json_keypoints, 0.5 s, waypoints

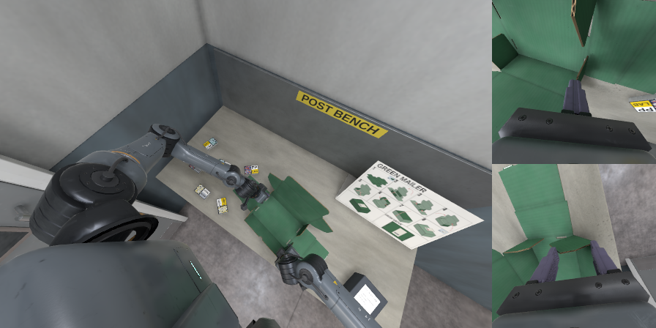R 287 -127 96, 21 1 -98, -98 -5 -21, 61. L 403 120 92, 42 -32 -85, 10 95 -31, 0. Base. Camera 199 45 941, 26 30 -92, 76 -65 0
{"right": {"points": [261.9, -128.7, 213.0, 326.8, -125.2, 104.3, 247.8, -129.5, 87.1]}, "left": {"points": [353.0, 158.5, 194.1, 404.2, 129.2, 89.1, 402.3, 110.3, 95.4]}, "base": [0.0, 0.0, 0.000]}

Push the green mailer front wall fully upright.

{"right": {"points": [316.3, -128.4, 221.0, 373.3, -125.9, 108.0, 293.4, -129.8, 96.4]}, "left": {"points": [352.4, 158.6, 185.3, 403.7, 129.6, 80.3, 401.7, 110.7, 86.4]}, "base": [0.1, 0.0, 0.000]}
